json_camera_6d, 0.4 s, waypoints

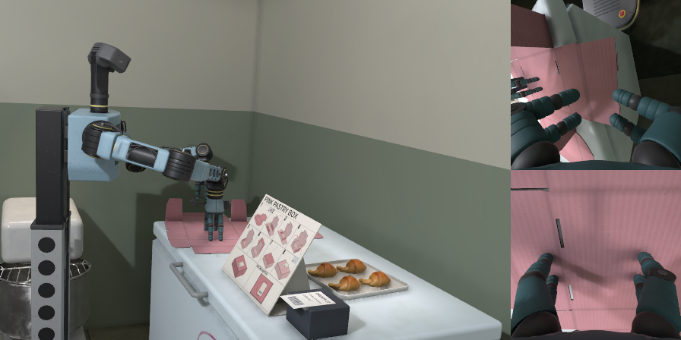R -157 233 2089, -6 98 17, -21 -18 96, 112, tips 18 -66 131, 19 66 131, -19 66 131, -19 -66 131. L -232 128 2406, -3 93 -36, -7 36 93, 37, tips 19 27 111, 19 -26 111, -19 -26 111, -19 26 110. Base. Camera 612, 6 -98 -17
{"right": {"position": [-0.157, 0.233, 2.089], "rotation": [-0.976, -0.021, -0.215, -0.208, -0.181, 0.961], "gripper": 0.112, "thumb": [0.018, -0.066, 0.131], "index": [0.019, 0.066, 0.131], "middle": [-0.019, 0.066, 0.131], "ring": [-0.019, -0.066, 0.131]}, "left": {"position": [-0.232, 0.128, 2.406], "rotation": [-0.997, -0.054, -0.055, -0.071, 0.356, 0.932], "gripper": 0.037, "thumb": [0.019, 0.027, 0.111], "index": [0.019, -0.026, 0.111], "middle": [-0.019, -0.026, 0.111], "ring": [-0.019, 0.026, 0.110]}, "base": [0.000, 0.000, 0.000]}

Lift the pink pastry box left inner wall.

{"right": {"position": [-0.158, 0.241, 2.090], "rotation": [-0.976, -0.023, -0.219, -0.211, -0.183, 0.960], "gripper": 0.101, "thumb": [0.018, -0.062, 0.133], "index": [0.019, 0.061, 0.132], "middle": [-0.019, 0.064, 0.132], "ring": [-0.019, -0.060, 0.133]}, "left": {"position": [-0.227, 0.180, 2.416], "rotation": [-0.975, -0.022, -0.219, -0.210, 0.387, 0.898], "gripper": 0.037, "thumb": [0.019, 0.026, 0.111], "index": [0.019, -0.027, 0.111], "middle": [-0.019, -0.027, 0.111], "ring": [-0.019, 0.026, 0.111]}, "base": [0.000, 0.000, 0.000]}
